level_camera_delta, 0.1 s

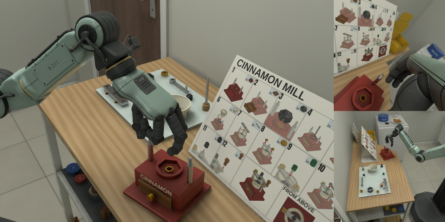R -23 491 629, 0 100 -1, 83 -1 -55, 68, tips 20 13 149, 31 99 150, 8 100 150, -13 48 80. Base. Camera 668, 0 55 83, 100 0 0

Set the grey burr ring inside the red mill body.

R496500553501497501494t500505500i500497500m500497500r500500499 B500500500
